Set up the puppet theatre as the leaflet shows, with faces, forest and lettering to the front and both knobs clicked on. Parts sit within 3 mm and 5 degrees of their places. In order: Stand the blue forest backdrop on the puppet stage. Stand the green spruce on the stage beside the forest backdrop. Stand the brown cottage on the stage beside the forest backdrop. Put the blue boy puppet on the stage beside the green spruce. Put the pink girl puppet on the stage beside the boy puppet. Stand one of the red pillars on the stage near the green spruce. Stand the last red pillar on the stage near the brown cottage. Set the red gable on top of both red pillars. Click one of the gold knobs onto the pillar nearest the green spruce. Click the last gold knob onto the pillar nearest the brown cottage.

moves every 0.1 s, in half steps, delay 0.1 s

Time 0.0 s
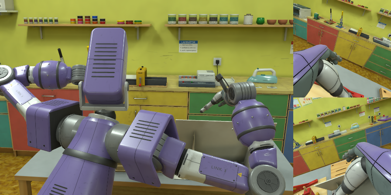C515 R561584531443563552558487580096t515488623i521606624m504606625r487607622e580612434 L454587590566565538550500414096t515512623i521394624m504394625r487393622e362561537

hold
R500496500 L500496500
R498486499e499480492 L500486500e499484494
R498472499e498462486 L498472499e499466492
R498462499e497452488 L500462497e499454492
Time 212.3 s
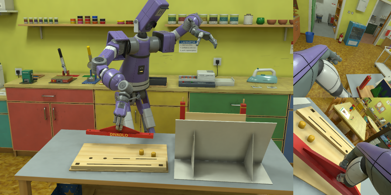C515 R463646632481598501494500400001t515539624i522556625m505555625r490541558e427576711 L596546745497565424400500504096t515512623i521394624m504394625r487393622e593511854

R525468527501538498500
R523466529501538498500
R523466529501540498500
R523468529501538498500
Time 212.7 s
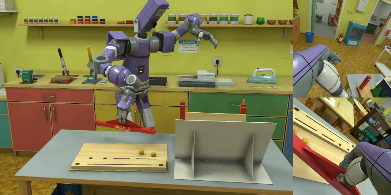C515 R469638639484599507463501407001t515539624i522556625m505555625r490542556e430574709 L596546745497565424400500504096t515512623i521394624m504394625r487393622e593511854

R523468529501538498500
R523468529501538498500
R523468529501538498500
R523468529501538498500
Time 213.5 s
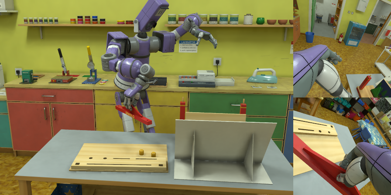C515 R479623652494599514417503444001t515539624i522556625m505555625r490542556e443570707 L596546745497565424400500504096t515512623i521394624m504394625r487393622e593511854

R522468528501536498500e526466494
R522464528501538498500e528464495
R522466531501538498500e527466497
R521466530501538498500e524458497
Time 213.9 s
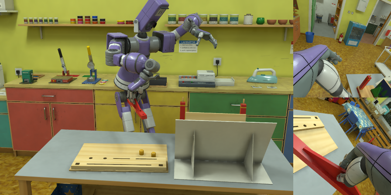C515 R484616659500599515405504470001t514539624i522556625m504555625r490543556e449562705 L596546745497565424400500504096t515512623i521394624m504394625r487393622e593511854

R522466531501538498500e524452497
R522468528501538498500e524454500
R523464529501538498500e522454503
R521466530501538498500e519458504
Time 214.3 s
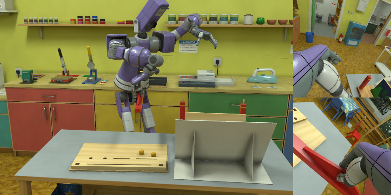C515 R488610665505599515400505495001t514539624i522556625m504555625r490543556e454552705 L596546745497565424400500504096t515512623i521394624m504394625r487393622e593511854

R521468530501538498500e515462506
R523466529501538496500e515466503
R523466529501538496500e509470504
R522466531501538498500e507474505
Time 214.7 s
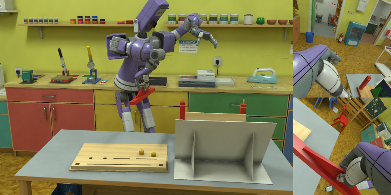C515 R494602672512599512404508528001t514539624i522556625m504555625r490543556e457544706 L596546745497565424400500504096t515512623i521394624m504394625r487393622e593511854

R522466531501536498500t503536480i497480490m500481489e502478504
R522468531501536498500e499478504
R519468528501536498500e499474504
R517472524501530498500i494484492e499476504
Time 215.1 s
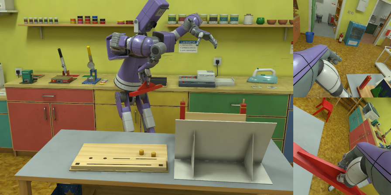C515 R499595679516598508416509553001t514538624i526553624m507556625r490543556e458539707 L596546745497565424400500504096t515512623i521394624m504394625r487393622e593511854

R513480519501522498500e495484504
R507490510501514498500
Rt507536480i497483492m498479487
R500496500
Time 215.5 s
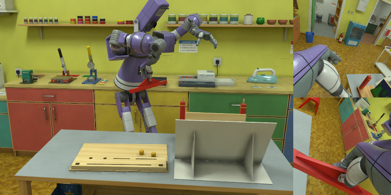C515 R502592682518598506425509566001t511539623i521554624m507556626r490543556e457535708 L596546745497565424400500504096t515512623i521394624m504394625r487393622e593511854

R500498500
hold
B502501499
B508505496
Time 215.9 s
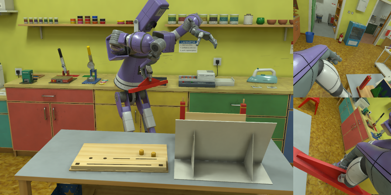C515 R502591682518598506425509566001t511539623i523554625m506556625r490543556e457535708 L596546745497565424400500504096t515512623i521394624m504394625r487393622e593511854

Rt509536480m499478486 B517511493
B527518489
B534523485
B540526482
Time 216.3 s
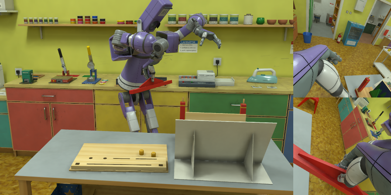C515 R505591678518598506426510567001t512539623i523554625m505556625r490543556e462535704 L601546740496565424400500506096t515512623i521394624m504394625r487393622e601511848

B546529480
B550532479
B552534478
B553535477
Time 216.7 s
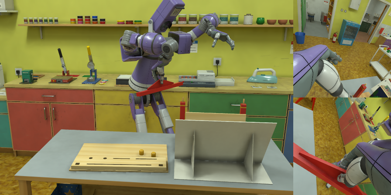C515 R520591664519598505431510572001t513539623i523555625m505556625r490543556e476535695 L619546719491565425401500513096t515512623i521394624m504394625r487393622e623511831

B551533478
B549531479
B544528481
B538525483
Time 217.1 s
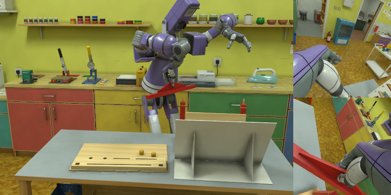C515 R534591649518598503436509576001t513539623i523555625m505556625r490543556e492535683 L637546697485565426402500519096t515512623i521394624m504394625r487393622e648511808

B532521485
Rt509536481i497481491 B524516489
B517511493
hold
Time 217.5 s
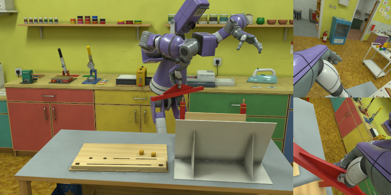C515 R541592640518598503439509579001t513539624i521555625m505555625r490543556e501535675 L646547684482565427403500523096t515512623i521394624m504394625r487393622e663511793

hold
Rt507537480i500479490m499482489
hold
hold
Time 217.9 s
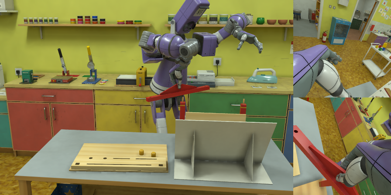C515 R541591640519598503439509579001t516538624i520556625m505553624r490543556e502535674 L645546684482565426403500524096t515512623i521394624m504394625r487393622e664511791

hold
hold
hold
R515500506500506500500t504537480
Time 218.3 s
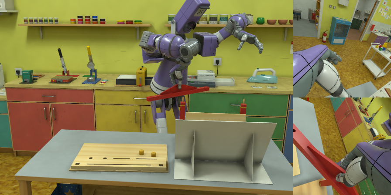C515 R541591640519598503439509579001t516538624i521556625m507553624r490543556e502535674 L646546683482565426403500523096t515512623i521394624m504394625r487393622e664511791

R537504510502512501500
R561506514503518502500
R583508522503526502500
R593508525502530504500
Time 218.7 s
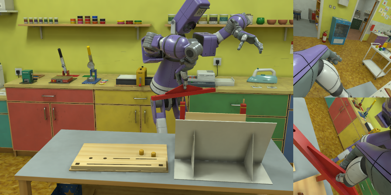C515 R551592642518598502448507585001t516538624i521556625m507553624r490543556e508536673 L646546683482565426403500523096t515512623i521394624m504394625r487393622e664511791

R596510524502532504500t503537480
R596510524503530502500
R596510524503530502500
R591510524503530502500
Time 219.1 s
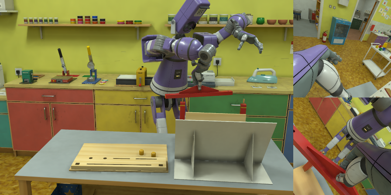C515 R572595648515599500470504595001t516538624i521556625m507553624r490543556e522540674 L646546683482565426403500523096t515512623i521394624m504394625r487393622e664511791

R587510523503528502500
R568506519503522502500
R545504513502516501500
R523502506
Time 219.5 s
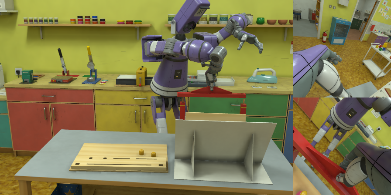C515 R588597653512599500488501599001t516538624i521556625m507553624r490543556e536545677 L646546683482565426403500523096t515512623i521394624m504394625r487393622e664511791

hold
Rt502537480
R498498499
hold
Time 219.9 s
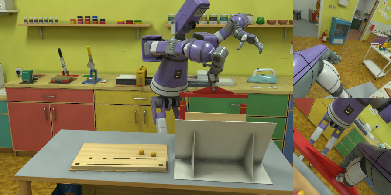C515 R590597653512599500490502599001t516538624i521556625m507553624r490543556e538545678 L646546683482565426403500523096t515512623i521394624m504394625r487393622e664511791

R500500500
R501502498498502499500
R501506498
R498506499500502500500
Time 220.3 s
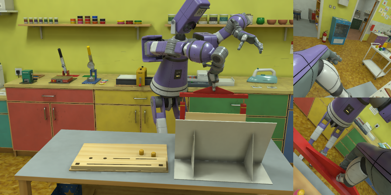C515 R590598653513599499491502600001t515538624i521556625m507553624r490543556e538545678 L646546683482565426403500524096t515512623i521394624m504394625r487393622e664511791

R500508500501502498500
R500508500
R500506500
R500508500
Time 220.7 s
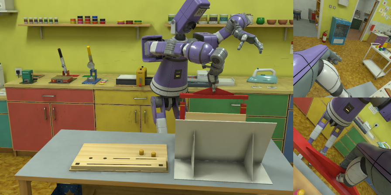C515 R590599653514599499492502600001t515538624i521556625m507553624r490543556e537546677 L646546683482565426403500524096t515512623i521394624m504394625r487393622e664511791

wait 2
R500504500
R500502500t501537480i498480490m497482488
R500498500
R500494500500502500500i498481491
R500494500i495486494
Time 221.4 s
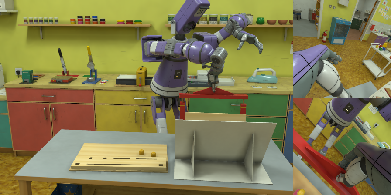C515 R590599653514599499492502600001t515537624i526555625m507553624r490543556e537546677 L646546683482565426403500523096t515512623i521394624m504394625r487393622e664511791

R500492500501502498500
Rt509536481i500482490m498478486
R500498500500502500500i498484492
Rt509536481i498487494
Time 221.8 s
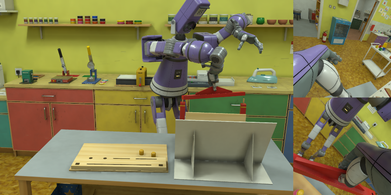C515 R590598653515599499494502600001t510538623i523553624m507556625r490543556e536545677 L646546683482565426403500523096t515512623i521394624m504394625r487393622e664511791

hold
Rt510537480i496491496m500479487
hold
R499500502
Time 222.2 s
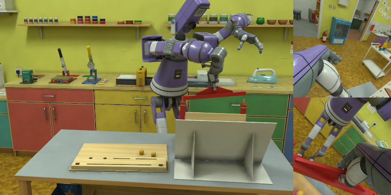C515 R590598653514599499494502600001t510538623i525552624m505556625r490543556e536545677 L646546683482565426403500523096t515512623i521394624m504394625r487393622e664511791

Rt511536481i496487494
R499498502i496485493
hold
hold
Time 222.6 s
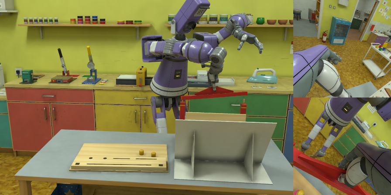C515 R590598653514599499494502600001t511538624i524554625m505556625r490543556e536545677 L646546683482565426403500523096t515512623i521394624m504394625r487393622e664511791

hold
hold
Rt511537481m500480488
hold
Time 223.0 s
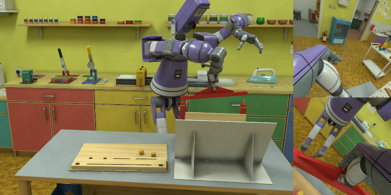C515 R590598653514599499494502600001t511538624i524554625m505555625r490543556e535545677 L646546683482565426403500523096t515512623i521394624m504394625r487393622e664511791

R500500500502504501500
R500500500503508502500t511536480i496484492m499478486
R498498499508516503500
R498498499509522504500t511537480i495485493
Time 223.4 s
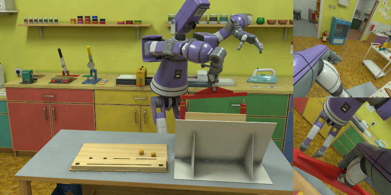C515 R590598653513599500497500600001t512538624i526554625m506556625r490543556e536545677 L646546683482565426403500523096t515512623i521394624m504394625r487393622e664511791

R497500498509524504500t511538479i492490495
R498500499508522503500
R497502500506518502500i493487494m499479487
R499506502504510501500t510537479i495481491m500481488e492498497
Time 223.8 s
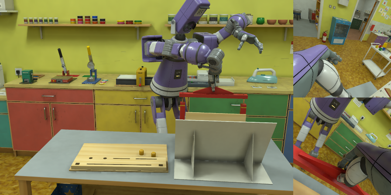C515 R590598653511599505514494599002t514538624i525556625m505555624r490543556e534547676 L646546683482565426403500524096t515512623i521394624m504394625r487393622e664511791

R500508500t507536480i496478489m500483489
R501506498
R500506500t503535480i497476488m500485491
Rt502536480i498476488m500487492
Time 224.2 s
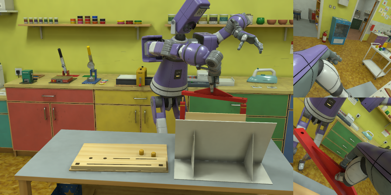C515 R590599653511599506519492598000t520539624i521558625m505551623r490543556e533547676 L646546683482565426403500523096t515512623i521394624m504394625r487393622e664511791

hold
R500500500t499536480
Ri497477489m498486491
hold
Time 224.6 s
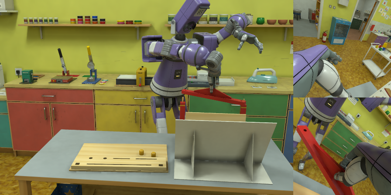C515 R589600653511599506519492598000t521539624i522557625m507551623r490543556e533547676 L646546683482565426403500523096t515512623i521394624m504394625r487393622e664511791

Rt497536480
R500496500
R502494501500500503500
R503490502501498506500t496536481i496478490
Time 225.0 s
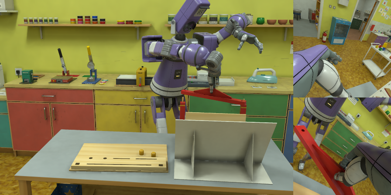C515 R589600653511599506519492598000t521539624i523557625m507551623r490543556e533547675 L646546683482565426403500523096t515512623i521394624m504394625r487393622e664511791

R505488503502496511500
R507488505504494515500
R507490507504494518500t496537480i495481491
R507494507
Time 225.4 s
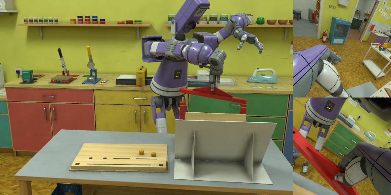C515 R590598654505600507517492598001t520538624i525556625m507552623r490543556e541548679 L646546683482565426403500523096t515512623i521394624m504394625r487393622e664511791

R504496505t498538479i495484492e534508517
R498496499t497538479i494485493e521504512
R500498500499500502500e509500504
Ri496483491
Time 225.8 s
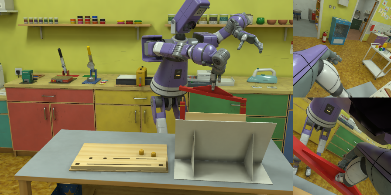C515 R591596655498600509516492598001t518537624i525555625m507553624r490543556e551551684 L646546683482565426403500523096t515512623i521394624m504394625r487393622e664511791

R500498500i497481490
Ri496482491
Ri494487494
Ri496485493
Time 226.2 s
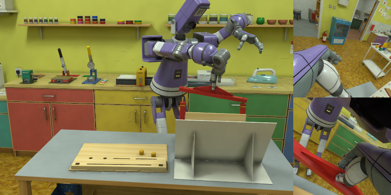C515 R591597655497600508516492598001t516537624i525554624m507553624r490543556e551551684 L646546683482565426403500523096t515512623i521394624m504394625r487393622e664511791

hold
Rt498533483i496486494m498486492e492492494
R498498499500504497500t497529486i496490495m498488493
R498496496498508496500t496526488i497490496m499489495
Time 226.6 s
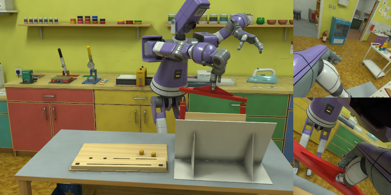C515 R591597655497600508516492598001t516537624i525554625m507553624r490543556e550551683 L646546683482565426403500523096t515512623i521394624m504394625r487393622e664511791

R497492493496510495500t497524490m501491496
R499492494493508493500t497522490i498490496
R500490497490504490500t497521491i497492496m499489494
R497490500490496490500i497492497e455470490
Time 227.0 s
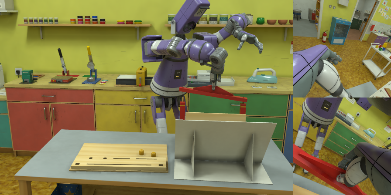C515 R591596653502600505522494597002t514538624i525555625m507555625r490543556e541543679 L646546683482565426403500524096t515512623i521394624m504394625r487393622e664511791

R499492502491490491500t499520492e472486495
R500496500493486493500
R500500500497486498500t500519493
R500502500498490499500m499489495
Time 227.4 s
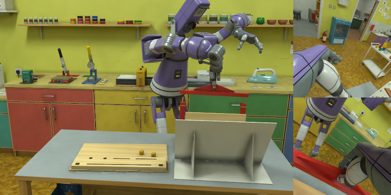C515 R591594653508600499516500599002t513537624i523554625m507556625r490543556e535539678 L646546683482565426403500524096t515512623i521394624m504394625r487393622e664511791

Rt501519493i499493497
hold
R499498502
hold
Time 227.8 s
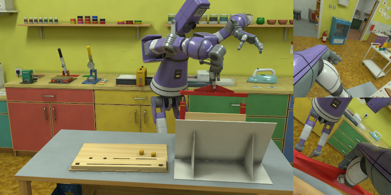C515 R591595653509600499511500599003t513537624i524554625m507556625r490543556e536539678 L646546683482565426403500523096t515512623i521394624m504394625r487393622e664511791

R500498500
R500500500501502498500t502520493i499494498m498488494
R499502502502504497500
R498506503503506495500
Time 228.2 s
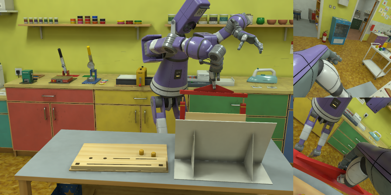C515 R591595653509600499512500599003t513537624i524554624m507556625r490543556e535539678 L646546683482565426403500523096t515512623i521394624m504394625r487393622e664511791

R497508505505508493500
R497506505505508493500t503519492i498493497m500490495
R498504503503508495500
R499502502502506497500
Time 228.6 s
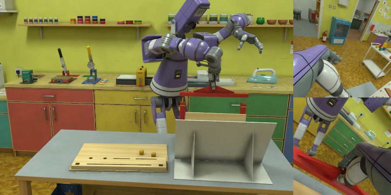C515 R590596654513599501517496598003t513537625i525555625m506555625r490543556e530539676 L646546683482565426403500524096t515512623i521394624m504394625r487393622e664511791

Rm499489494
hold
hold
hold
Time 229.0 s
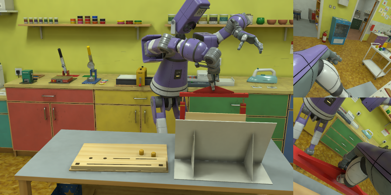C515 R590597655515599502520495598003t514537624i524555625m507555625r490543556e529539675 L646546683482565426403500523096t515512623i521394624m504394625r487393622e664511791

R500500500500498500500
R500500500500496503500
hold
R503498500499496502500
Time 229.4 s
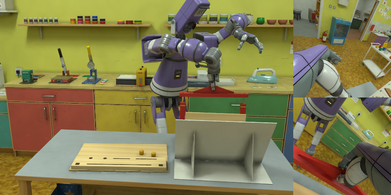C515 R590597655514599502518495598003t514537624i524555625m507555625r490543556e530539676 L646546683482565426403500523096t515512623i521394624m504394625r487393622e664511791

R502498501500496503500t503520493
R502498501500496503500
R501498498500496503500
R501498498500496503500
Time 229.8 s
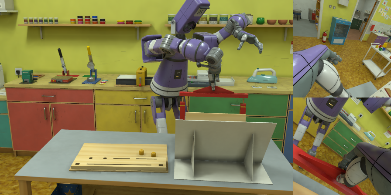C515 R590597655512599503516495599003t514537624i524555625m507555625r490543556e532540676 L646546683482565426403500523096t515512623i521394624m504394625r487393622e664511791

hold
R500498500500496500500
hold
hold
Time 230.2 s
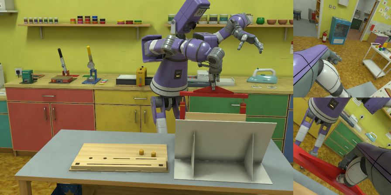C515 R590597654511599503513495599003t514537624i524555625m507555625r490543556e534541677 L646546683482565426403500523096t515512623i521394624m504394625r487393622e664511791

Rt504520493i498492497
hold
hold
hold
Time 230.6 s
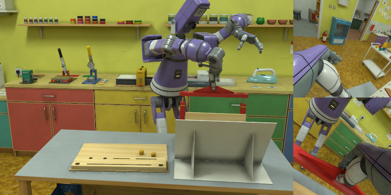C515 R591597654511599504512495599003t515537625i525555625m507555625r490543556e535541677 L646546683482565426403500523096t515512623i521394624m504394625r487393622e664511791

R500500500499500502500
R500500500499498502500
R502500501499496502500
R500502500497496500500
